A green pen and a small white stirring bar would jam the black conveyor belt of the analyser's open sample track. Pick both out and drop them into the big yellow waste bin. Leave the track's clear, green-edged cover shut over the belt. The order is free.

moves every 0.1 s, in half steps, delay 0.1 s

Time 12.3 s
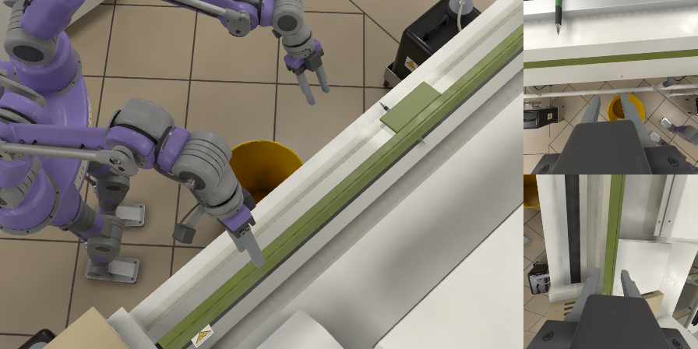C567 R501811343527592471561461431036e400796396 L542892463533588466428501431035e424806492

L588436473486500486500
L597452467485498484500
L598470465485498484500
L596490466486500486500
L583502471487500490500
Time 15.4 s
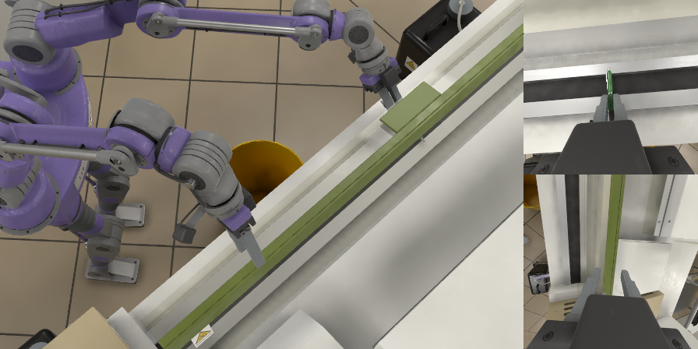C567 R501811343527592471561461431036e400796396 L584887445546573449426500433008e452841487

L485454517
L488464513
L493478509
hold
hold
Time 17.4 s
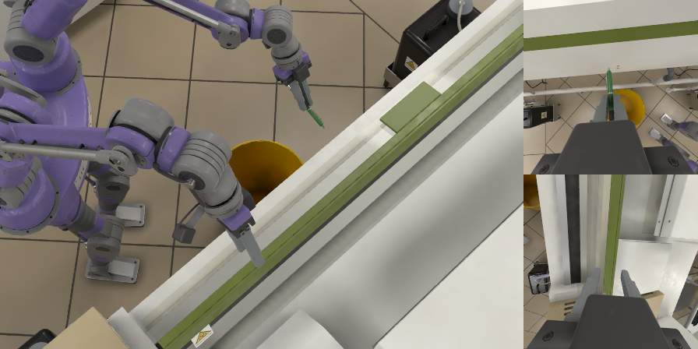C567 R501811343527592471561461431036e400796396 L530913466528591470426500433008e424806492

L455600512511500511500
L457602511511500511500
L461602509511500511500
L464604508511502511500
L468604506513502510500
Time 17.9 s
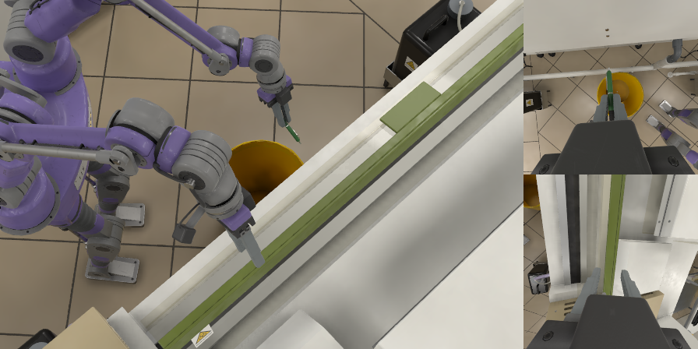C567 R501811343527592471561461431036e400796396 L517945469518596480426500433008e436818489

L469604504511500511500
L471604503511500511500
L474606504510500509500
L475606503510500509500
L477606503510500509500
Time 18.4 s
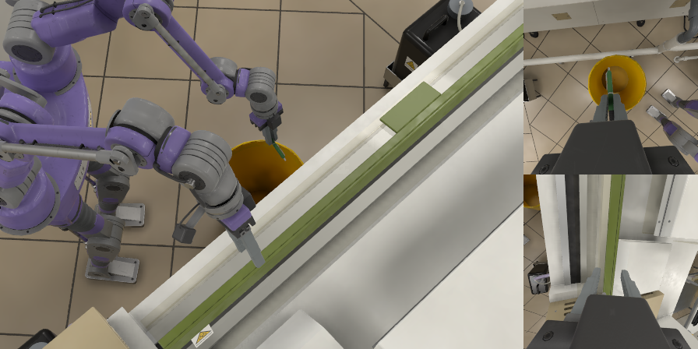C567 R501811343527592471561461431036e400796396 L510971470511599489426500433008e447833486

L477604503510500509500
L479604502508500510500
L481602501507500508500
L483594500507500508500
L487572499507500506500
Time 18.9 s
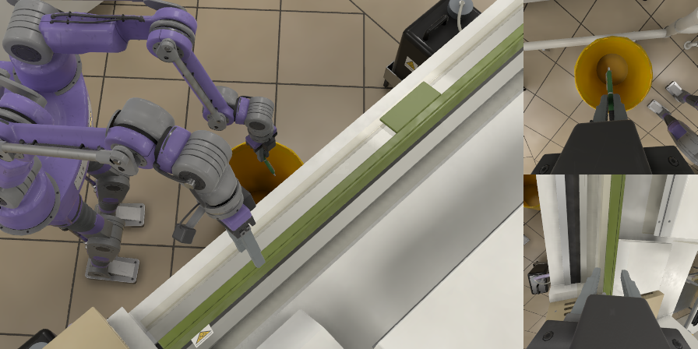C567 R501811343527592471561461431036e400796396 L504999471503600497426500433008e456857482

L491546499506500504500
L496522500
hold
hold
hold
R503512497503498503500 L500500500500500500527
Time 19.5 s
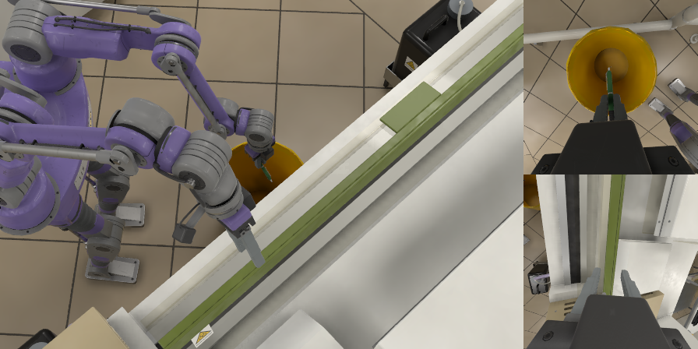C567 R501811343527592471561461431036e400796396 L503999471500600500426500433008e457868480

R506524493507498508500
R508530493508500510500
R508530493510502509500
R504526494510500509500
R502522495507500508500
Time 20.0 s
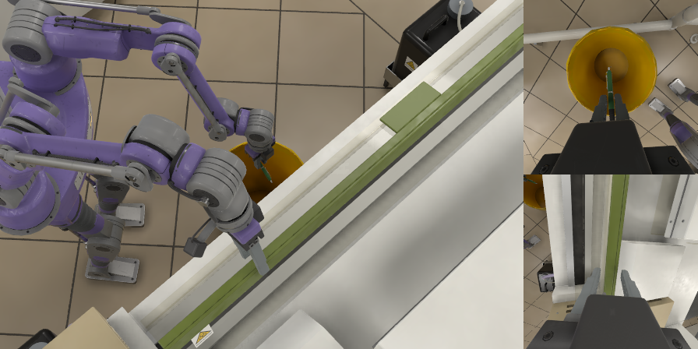C567 R502818341520595478564470429036e405799393 L503999471500600500426500433020e457868480

R503514497
hold
R502502499500500500500
hold
hold
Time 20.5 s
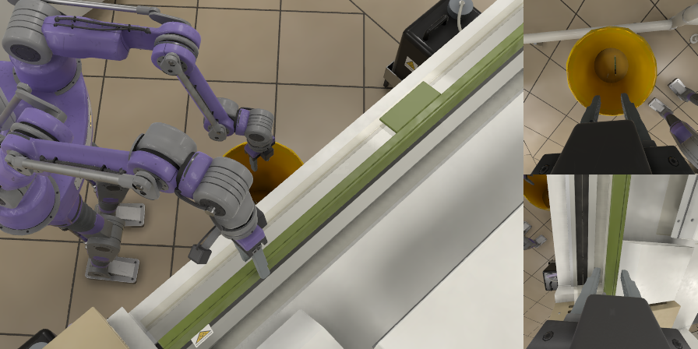C567 R502820341517597481565474428036e408801391 L503999471500600500426500433035e457868480

hold
hold
R502502499500500500484
hold
hold
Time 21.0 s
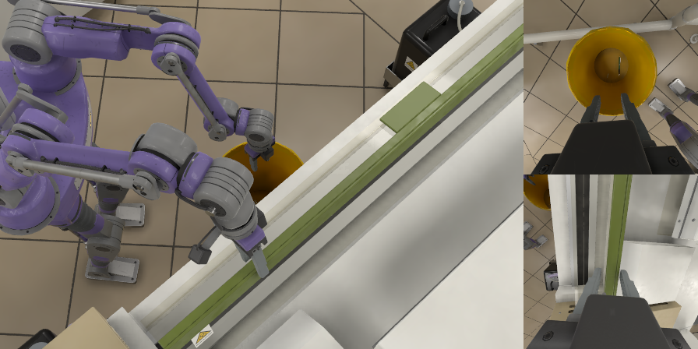C567 R502820341517597481565474428025e409801391 L503999471500600500426500433035e457868480

hold
R497504503497500497500 L498492501
R487508516490500491496 L490474502
R472516533484500487500 L483450505
R459526547480500482500 L476430505
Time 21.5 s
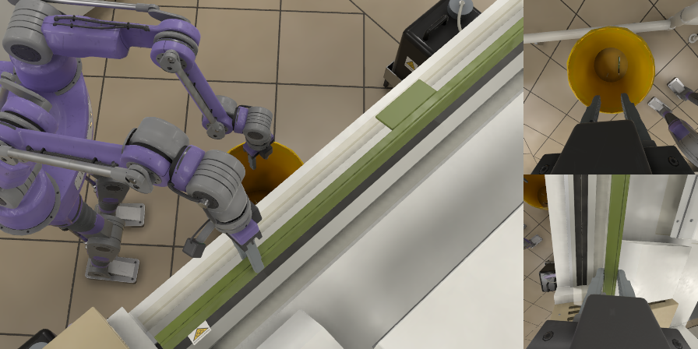C567 R499822345523594474563465430023e395794398 L500999471500600500426500433035e457862480

R453534554478500479500 L472416505
R453542554476498477500 L469408504
R454548551476500477500 L469406504
R456554550476500477500 L468404506
R459560547475500476500 L468406506
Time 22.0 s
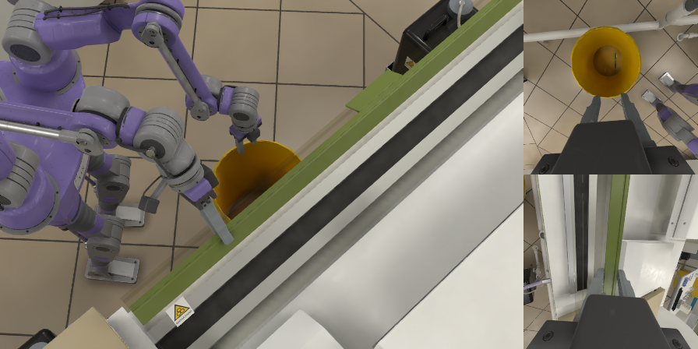C567 R487831358540580455553440441023e365790410 L493980473500600500426500433035e451842481

R461566544475498476500 L470412506
R466570538477498479500 L475424503
R470574533477500479500 L481444501
R475578529477500479505 L489466500
R479582523477500479500 L496486500
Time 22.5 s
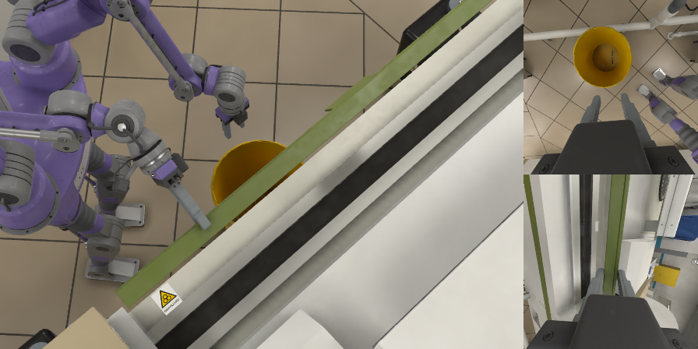C567 R477850370556553437536415460024e341794408 L486960474500600500426500433035e438821484

R484580519479500480500 L500498500
R490576513480500482500
R495570509483500483500
R497560503487500488500
R501548502490500491500
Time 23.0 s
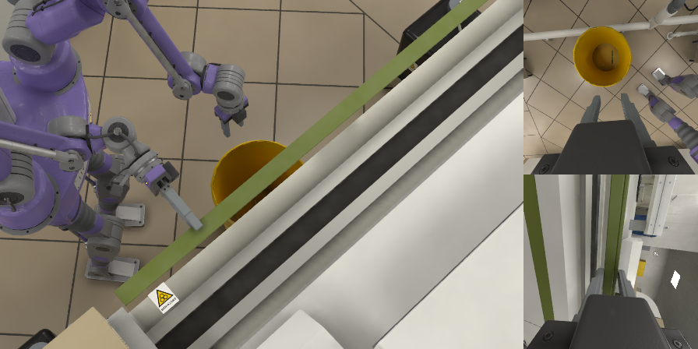C567 R473870374565525428517403481024e357790404 L485959474500600500426500433035e437819484

R502538499493500494500
R502528499497500497500
hold
hold
R502504499503500503517
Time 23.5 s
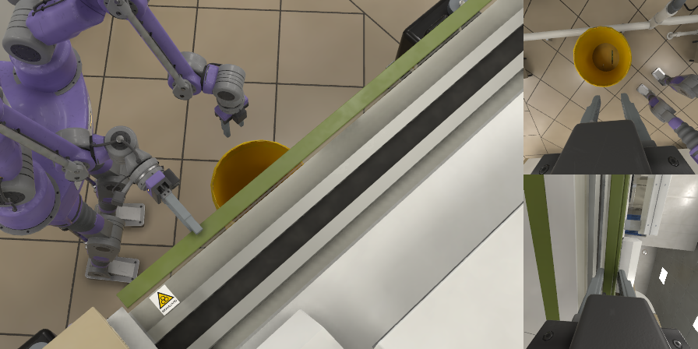C567 R473877374566516427511401488025e381790409 L485959474500600500426500433035e437819484

hold
hold
hold
hold
R491498510
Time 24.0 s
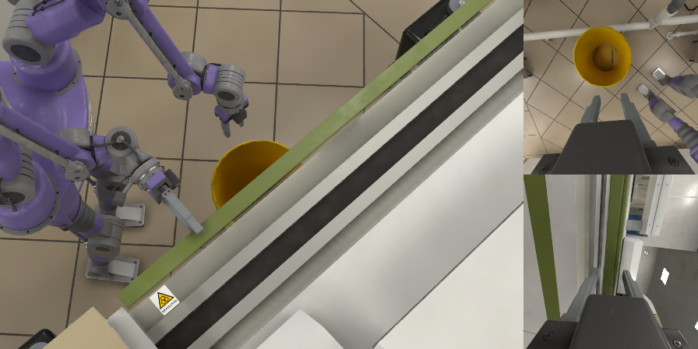C567 R473877374566518427512402487042e380790409 L485959474500600500426500433035e437819484

R477492524
R466472538
R460446544
R463426536
R475414523
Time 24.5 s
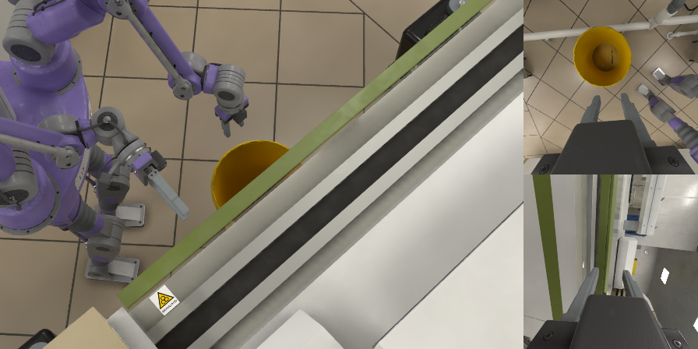C567 R464866384566518427512402486042e356791400 L485959474500600500426500433035e437819484

R488420513
R495442509
R498466505
hold
R500496500
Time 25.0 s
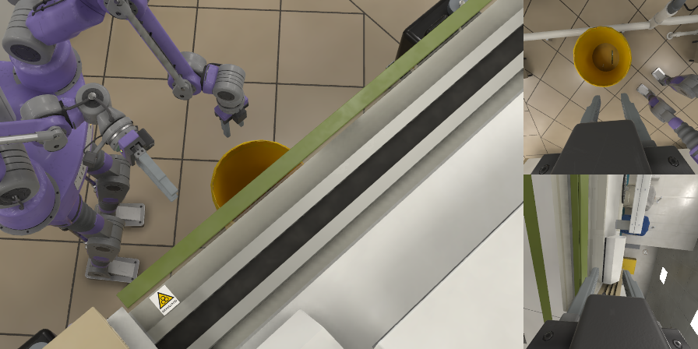C567 R462853386566519427512402486042e339796391 L485959474500600500426500433035e437819484

hold
hold
hold
hold
hold
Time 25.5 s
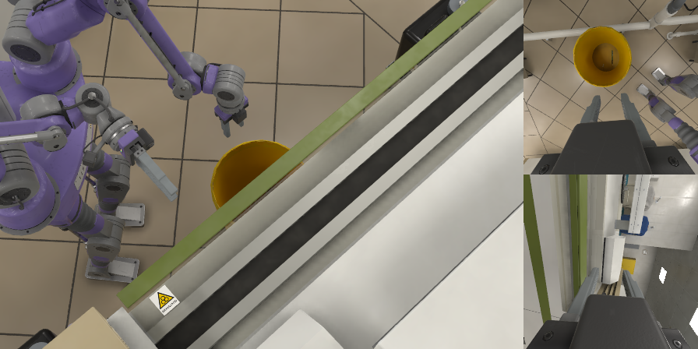C567 R462853386566518427512402487042e339796391 L485959474500600500426500433035e437819484

hold
hold
hold
hold
hold
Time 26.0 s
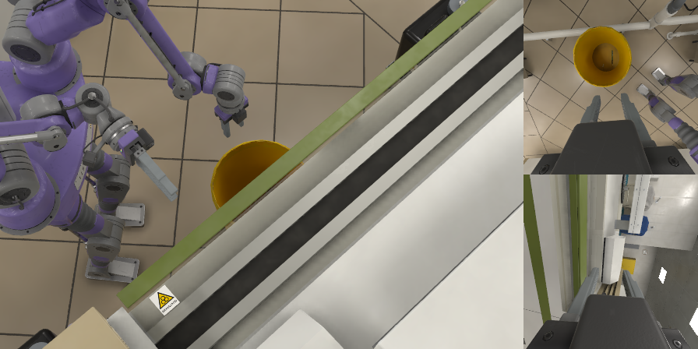C567 R462853386566518427512402487042e339796391 L485959474500600500426500433035e437819484

done
